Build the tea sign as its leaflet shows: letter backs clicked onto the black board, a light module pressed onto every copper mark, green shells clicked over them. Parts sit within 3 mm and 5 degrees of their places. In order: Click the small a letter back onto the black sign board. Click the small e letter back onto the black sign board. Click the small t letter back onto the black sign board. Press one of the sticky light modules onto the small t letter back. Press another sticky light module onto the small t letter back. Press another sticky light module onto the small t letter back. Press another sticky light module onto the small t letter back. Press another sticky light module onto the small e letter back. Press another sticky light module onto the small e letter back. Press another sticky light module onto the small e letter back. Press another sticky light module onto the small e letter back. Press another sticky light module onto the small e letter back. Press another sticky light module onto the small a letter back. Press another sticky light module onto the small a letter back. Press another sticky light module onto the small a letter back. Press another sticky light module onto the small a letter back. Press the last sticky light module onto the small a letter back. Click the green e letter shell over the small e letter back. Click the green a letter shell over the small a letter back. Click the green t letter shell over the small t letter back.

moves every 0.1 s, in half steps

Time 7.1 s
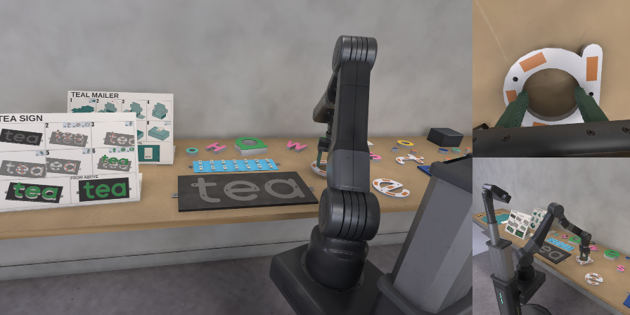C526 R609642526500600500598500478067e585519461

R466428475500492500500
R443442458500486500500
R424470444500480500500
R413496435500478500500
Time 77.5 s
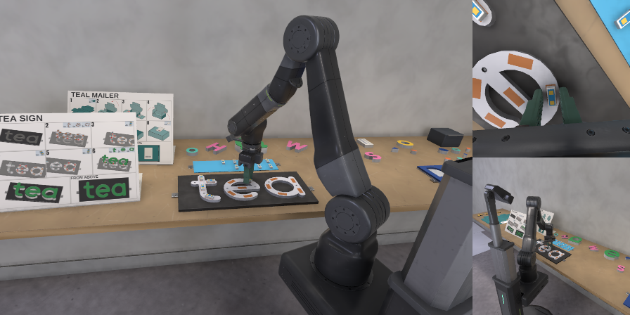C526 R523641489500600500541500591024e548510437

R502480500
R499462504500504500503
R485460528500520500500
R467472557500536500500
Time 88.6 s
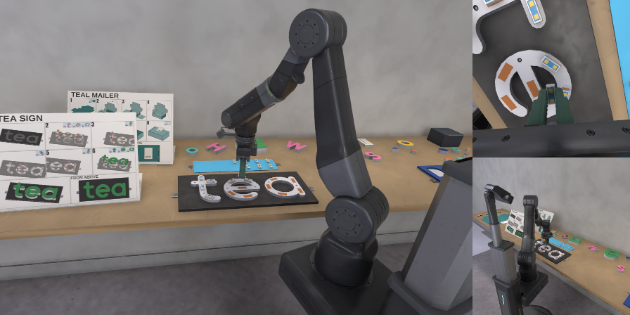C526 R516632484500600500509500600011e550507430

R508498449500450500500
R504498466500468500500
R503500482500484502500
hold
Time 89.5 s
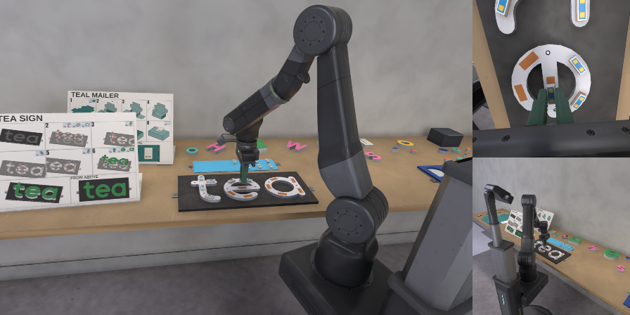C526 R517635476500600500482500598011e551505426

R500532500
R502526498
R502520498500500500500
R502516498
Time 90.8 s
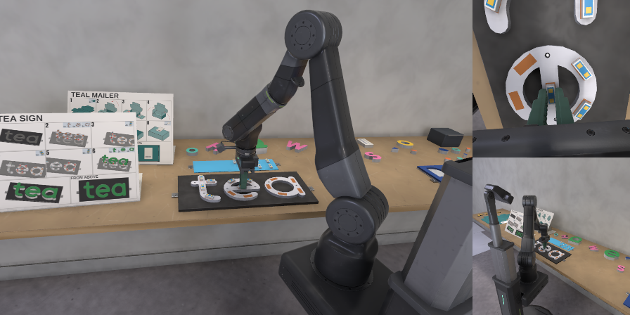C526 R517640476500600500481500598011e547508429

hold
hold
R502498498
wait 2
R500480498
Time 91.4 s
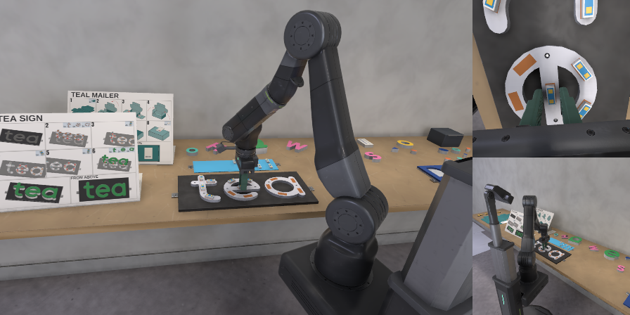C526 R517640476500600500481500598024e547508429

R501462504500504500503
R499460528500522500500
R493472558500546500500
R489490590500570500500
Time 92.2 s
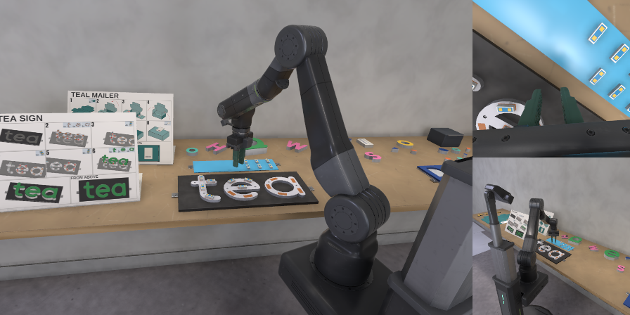C526 R513634511500600499567501574027e545516445

R487506613502588500500
R488504597502578500500
R491504580500564500500
R494502556500546500500
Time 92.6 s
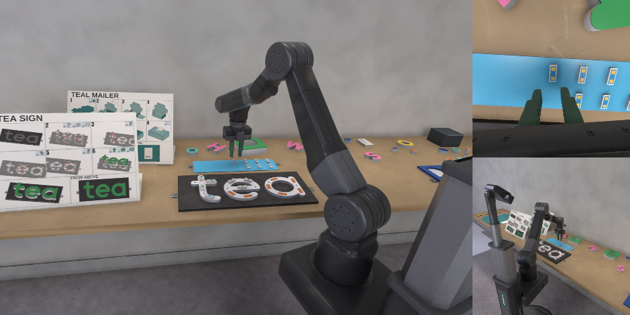C526 R510636531500600499596500529027e541526458

R497500536502530500500
R499498516502516500500
hold
R500500500
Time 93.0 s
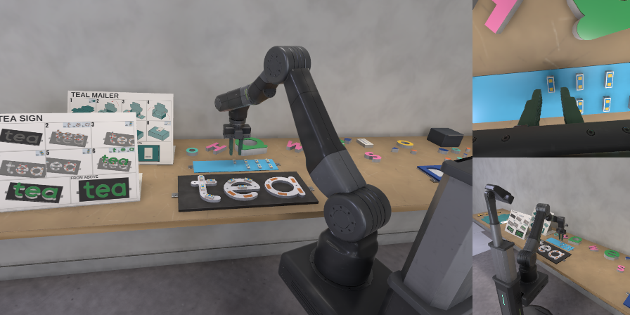C526 R510636535500600500598500518027e540529461

hold
R500502498
R500516498
R500532500
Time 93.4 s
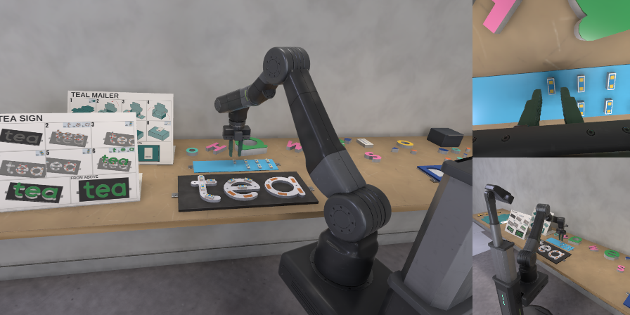C526 R510638535500600500598500519027e540530462

R500540500
R502536498500500500473
R502522498
R502510498
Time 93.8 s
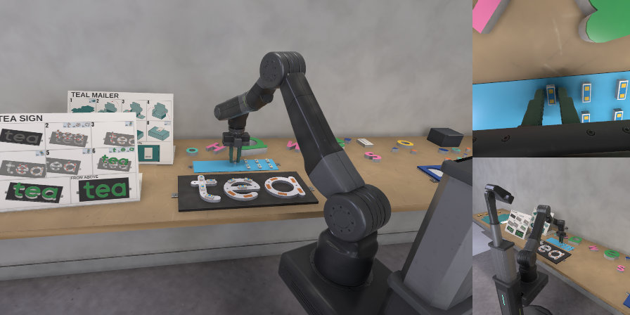C526 R510645535500600500598500519021e538533464

hold
hold
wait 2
R500484498
R501466496500498500500
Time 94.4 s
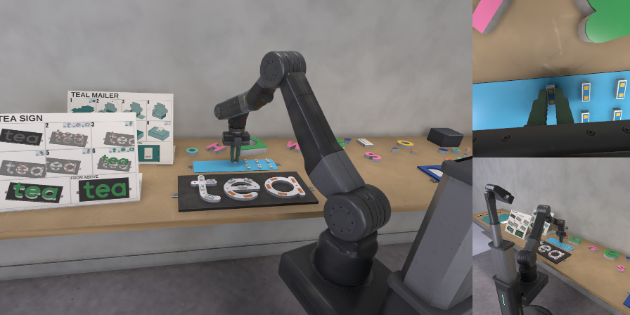C526 R510643535500600500598500519011e538533464

R501444482500496500500
R500438459500490500500
R498454426500482500500
R497480398500474500500
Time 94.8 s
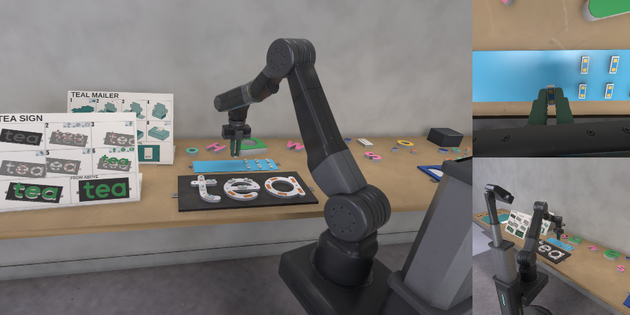C526 R509633524500600500596500529011e541524455

R497496385500472500500
R498498382500470500500
R498498382500470500500
R498498382498470500500
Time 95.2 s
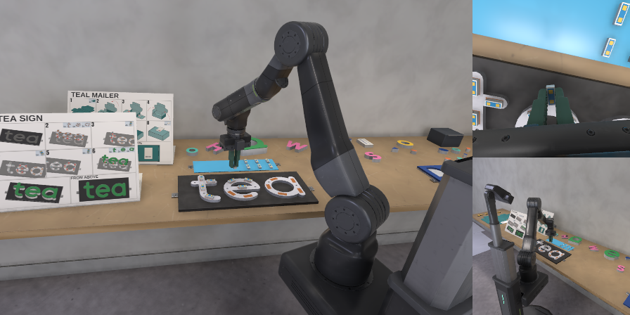C526 R508633498500600501587500549011e544514440

R498498384498470500500
R497498385498472500500
R499498396500474500500
R501498411500476500500
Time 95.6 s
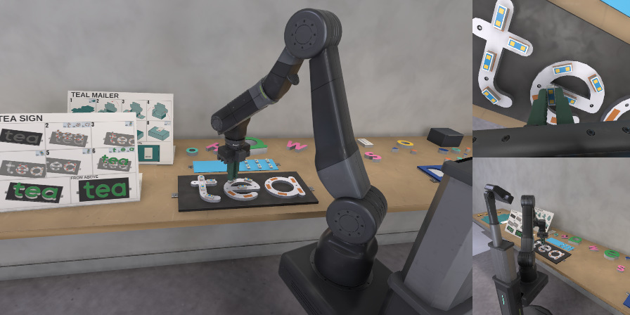C526 R508633475500600501575499566011e546507426

R500498433498482500500
R500498455498490500500
R500500478
R499500494500498502500
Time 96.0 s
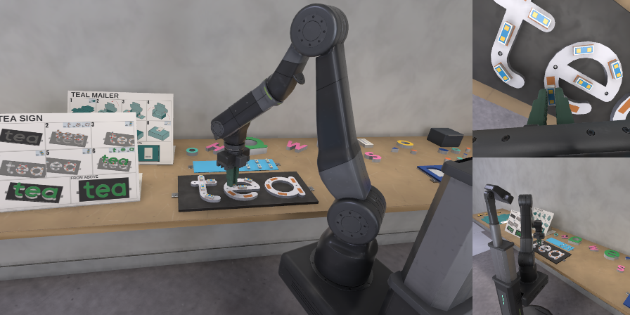C526 R507632466500600500570500571011e548505420

hold
R502498500
R502500498
R502514498
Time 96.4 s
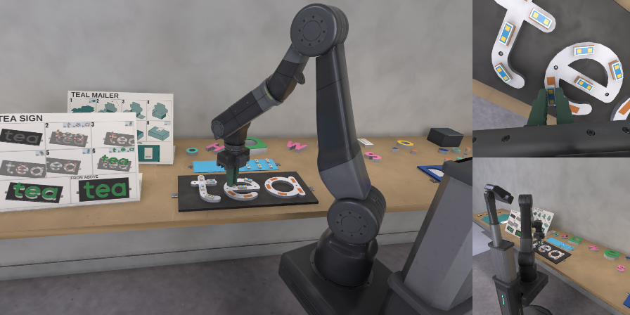C526 R507633467500600500570500572011e548505420

R502528500
R502532500
R502526500
R502520500
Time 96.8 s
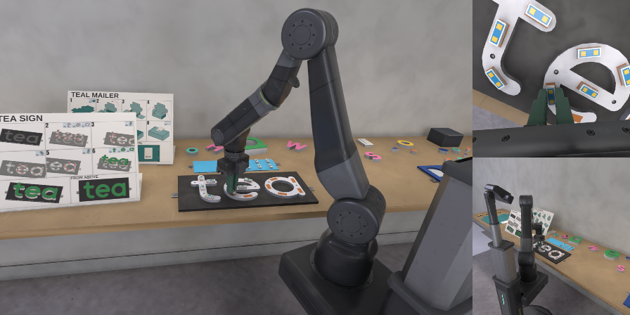C526 R507639467500600500570500572011e544507423

R502516498
R502510498
hold
hold
R500504498
R500504498500500500513
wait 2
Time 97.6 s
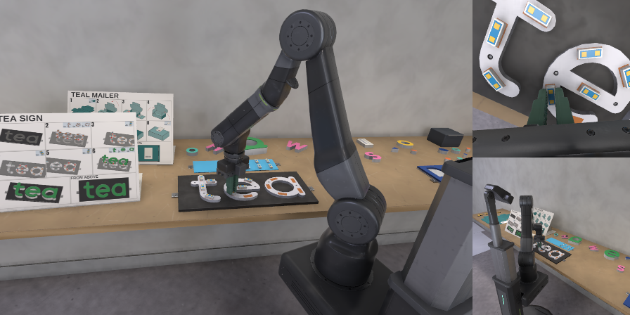C526 R507640467500600500570500572011e543508424

hold
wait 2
R502498500
hold
hold
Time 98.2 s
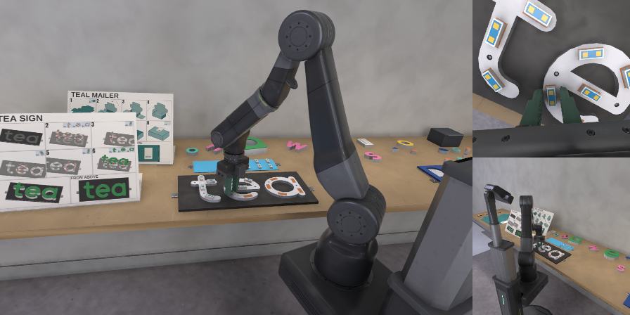C526 R507641467500600500570500572024e543508424

hold
R502478498
R503460505500502500503
R511460530500510500500
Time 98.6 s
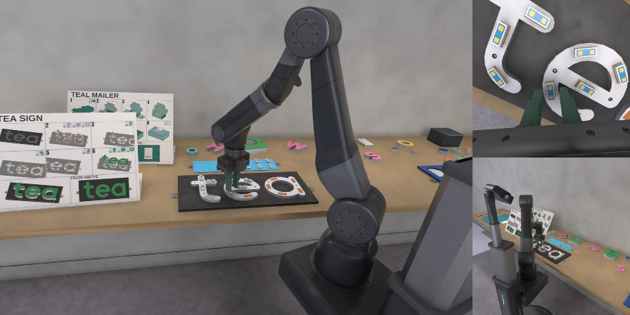C526 R508635468500600500571500571024e546506422

R519474563500518500500
R528490591500526500500
R533500606500532500500
R536504613500534500500
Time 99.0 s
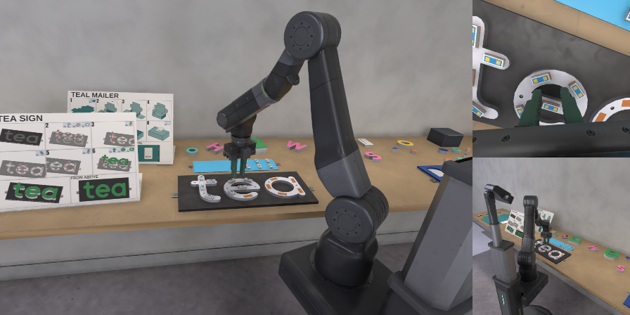C526 R513634488500600500584501555027e547508431

R536506613500534500500
R534506612502534498500
R532504608502534498500
R530504597502532500500
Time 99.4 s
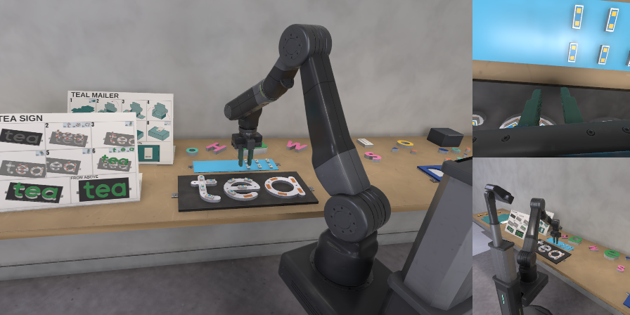C526 R520635509500600500594500535027e547515446

R527504584502526500500
R521502563500518500500
R513500541500514500500
R506500520
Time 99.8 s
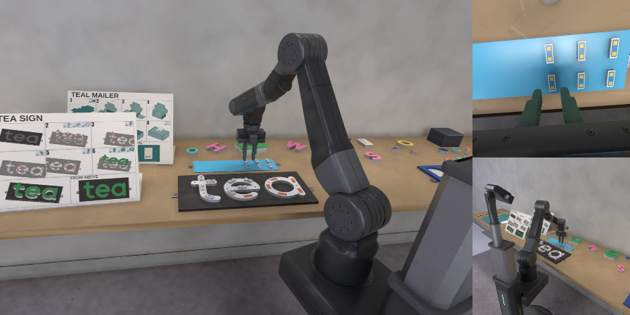C526 R524636525500600499598500519027e548520455

hold
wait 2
R500498498
R500500498
R500516498
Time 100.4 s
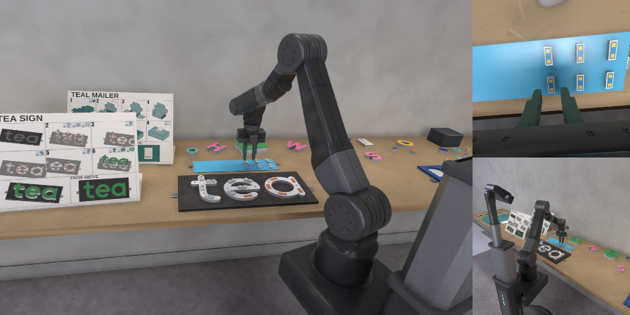C526 R524636525500600500598500519027e548521455

R500534500
R500540500
R502534500502498500473
R502522498
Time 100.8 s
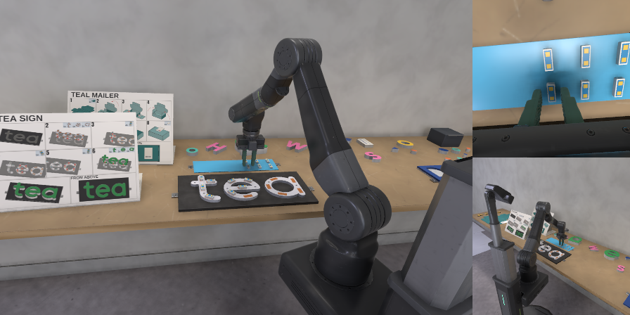C526 R524643525500600500598500519027e546524459

R500510498500500500500
hold
hold
hold
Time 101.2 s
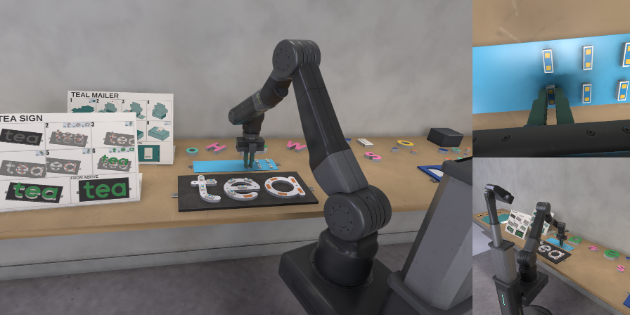C526 R524645525500600500598500519011e546525459

hold
hold
R502482498
R503464496500502500500
R501446486500510500500
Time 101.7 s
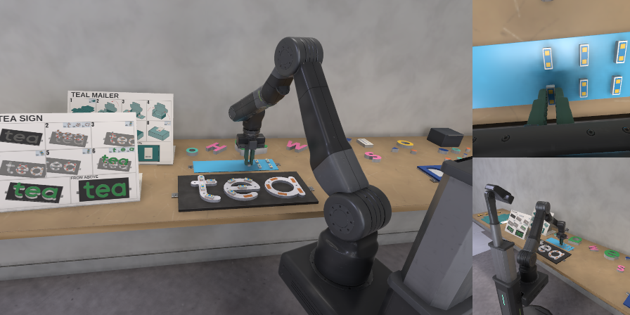C526 R524640525500600500598500518011e547523458

R498440467500520500500
R498456435500540500500
R498480404500560500500
R497494389500570500500
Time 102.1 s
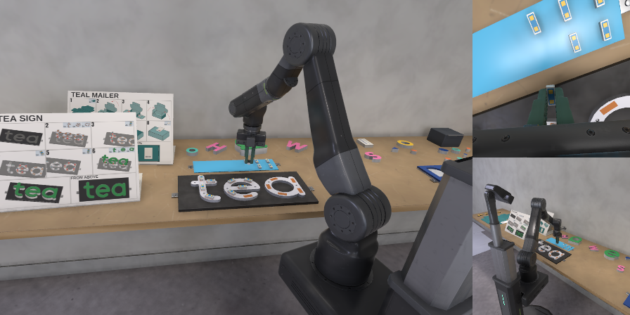C526 R524633509500600500599500483011e550514446

R497498387500574500500
R497500387500574500500
R497498387500572500500
R498498392500572500500
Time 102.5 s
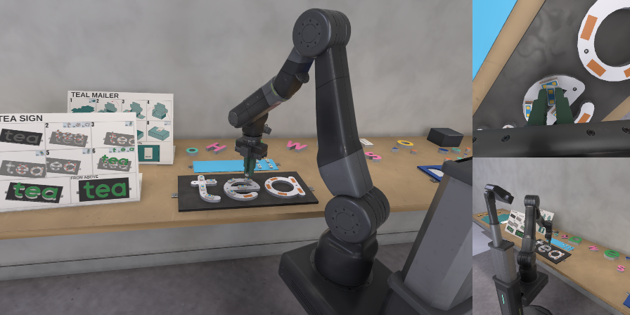C526 R523633485500600501576500434011e552507431

R497498396498568500500
R499500410498560502500
R500500427500548502500
R500500447500536500500
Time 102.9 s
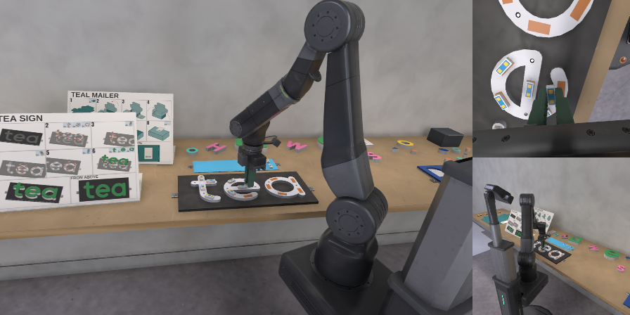C526 R522633467500600501543501410011e556502420

R498498465500524500500
R499500482498512500500
hold
hold
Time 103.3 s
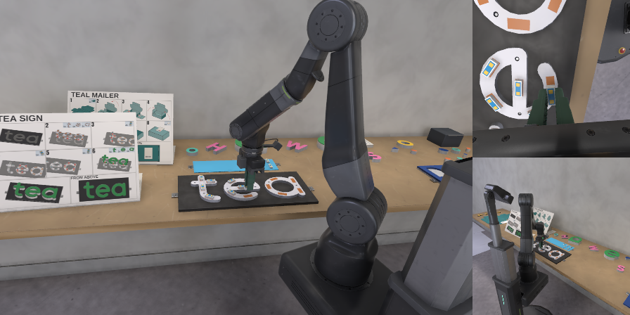C526 R522633463500600500536500407011e556502418

hold
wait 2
R502514500
R502528500
R502532500
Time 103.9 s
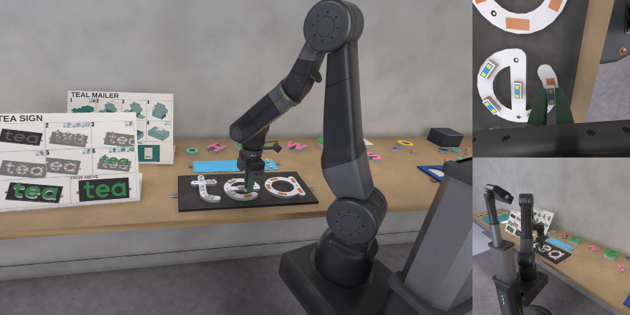C526 R522635463500600500536500407011e554503419

R502526500
R502522498
R502516498
R500508500
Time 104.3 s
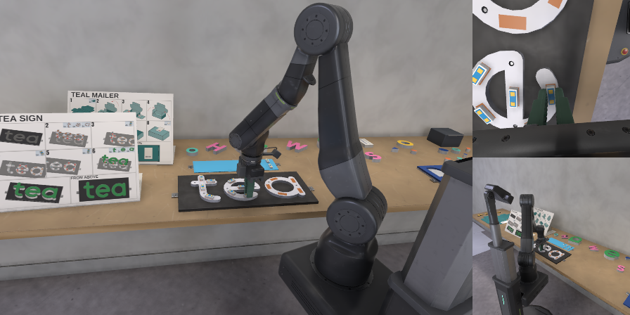C526 R522640464500600500536500407011e551504422

R500506500
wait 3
R500504500500500500513
hold
hold
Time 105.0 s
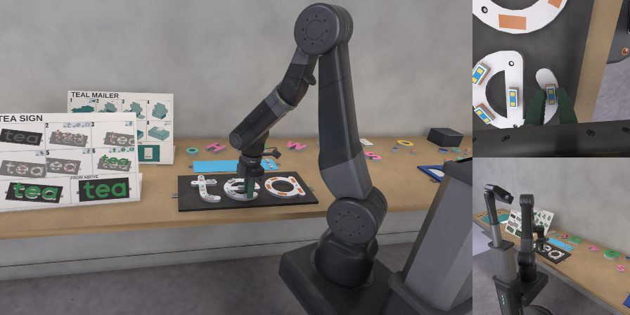C526 R522640464500600500536500407017e551505422

hold
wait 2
R502480498
R501462504500498500500
R500460531500484500503
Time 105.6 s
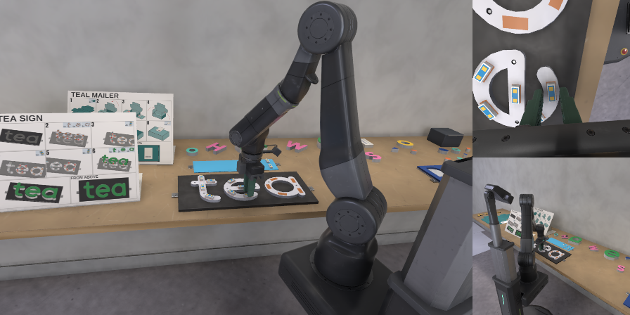C526 R522638464500600500536500407024e553503420

R500470563500466500500
R501486594500450500500
R501500612500440500500
R502506620500434500500
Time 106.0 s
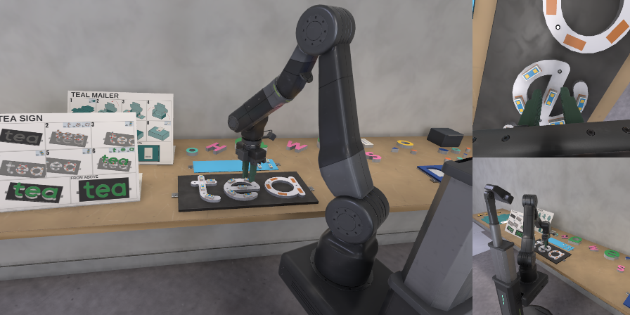C526 R522633482500600500565500424027e552506429

R502504620500432500500
R502504620502434500500
R500504618502434500500
R500504618500434500500
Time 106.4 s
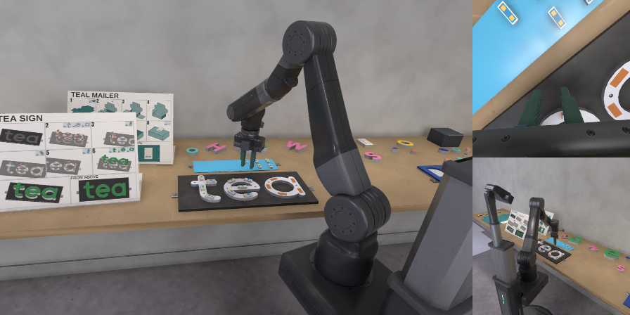C526 R522635509500600500594500465027e549514445

R501502614500434500500
R503502602502442500500
R502502586502452500500
R501502561502464500500
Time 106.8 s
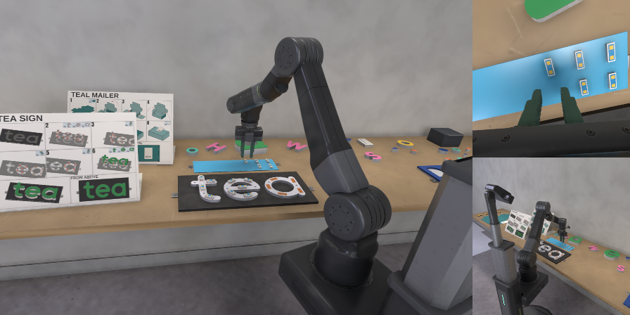C526 R522635531500600500600500507027e547524459

R500500541500476500500
R501498518500488500500
hold
R500500498
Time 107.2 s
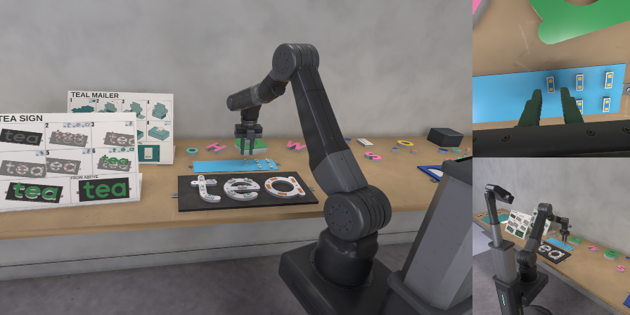C526 R522636537500600500598500519027e546527463

hold
hold
hold
R500516500
R500534500
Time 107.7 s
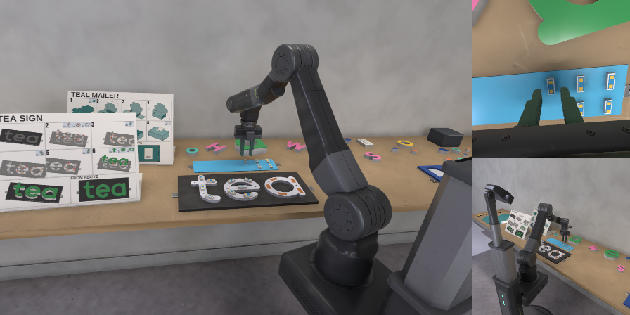C526 R522638537500600500598500519027e546528463

R500540500
R500534498502500502473
R502522498
R502510498
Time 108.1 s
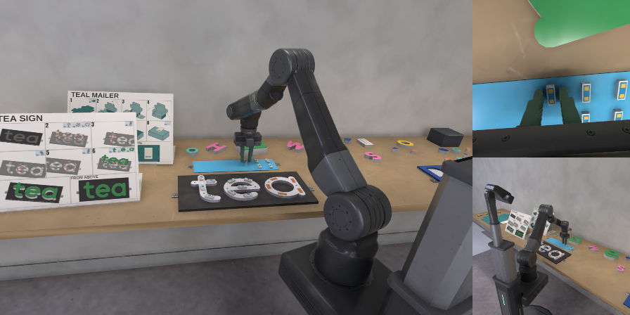C526 R522645537499600500598500519013e545531466

hold
hold
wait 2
R500484498
R503466496
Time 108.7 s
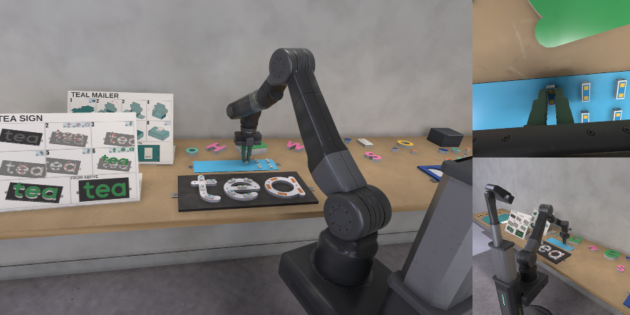C526 R522643537500600500598500519011e545531466

R509444485500510500500
R520438469500524500500
R535456442500546498500
R550480420498566498500
